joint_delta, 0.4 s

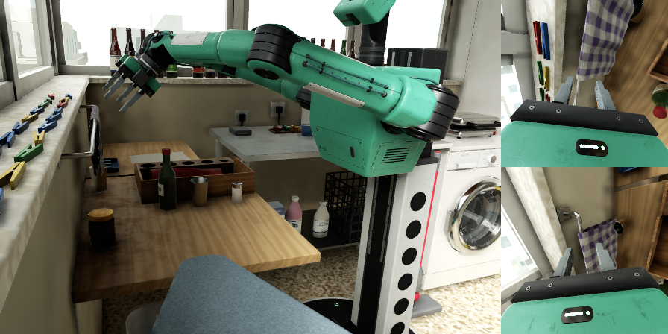R joints 116 60 -105 94 -106 61 -48, 736 -415 312, 70 -5 -71, -71 4 -70, 44. L joints 110 -14 -100 55 73 -72 -18, 743 -207 309, 70 -4 -72, -72 3 -70, 43. Torso joints 592. Camera 828 925 450, -38 -88 -28, -92 39 3

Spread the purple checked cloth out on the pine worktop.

R473478500460493470491500 L473485495448486527471500
